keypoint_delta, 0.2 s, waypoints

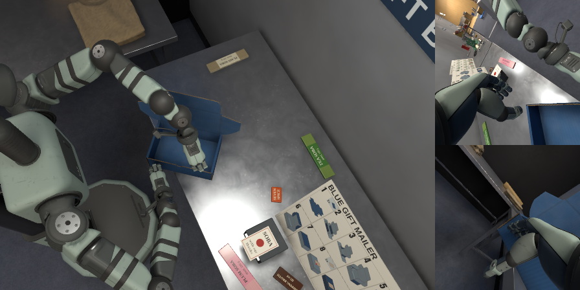R -186 1262 381, -12 94 31, -30 -33 89, 81, tips 12 -11 103, 18 89 104, 3 90 105, -11 89 103. L -37 1063 391, 6 98 17, -41 -13 91, 35, tips 13 -16 104, 18 -63 105, 3 -63 105, -10 -63 102. Base. Camera 2097, 4 92 39, 100 -4 0

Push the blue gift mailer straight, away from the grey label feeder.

R496500521501499502501499501t501500500i500500500m500501501r500500499 L500500500502501496498499504t500500500i500501500m500500499r500499500 B500500500
